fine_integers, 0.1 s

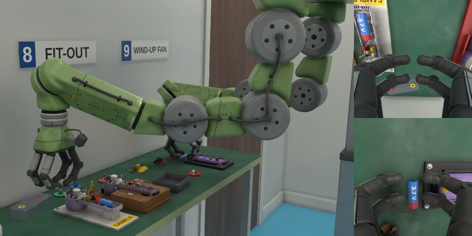R 542 -246 810, -15 -23 -96, -99 -3 16, 28, tips 18 -22 131, 18 22 131, -18 23 130, -18 -22 131. L 503 431 902, 0 0 -100, 1 100 0, 9, tips 18 13 131, 18 -12 131, -18 -13 131, -18 13 130. Base. Camera -231 1123 1255, 50 -84 -19, -86 -51 2
54241,-24555,80970,20777,-19753,712,2780,1842,-2187,13110,1842,2193,13057,-1842,2305,13026,-1842,-2196,13057,50349,43053,90203,94,31387,-31,914,1842,1299,13055,1842,-1215,13059,-1842,-1285,13086,-1842,1263,13032,0,0,0

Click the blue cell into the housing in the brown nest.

54133,-24573,80715,20793,-19791,819,1972,1842,-1687,13010,1842,1693,13057,-1842,1805,13026,-1842,-1696,13057,50373,43034,90202,94,31391,-31,930,1842,1357,13119,1842,-1220,13003,-1842,-1310,13100,-1842,1266,13095,15,7,2
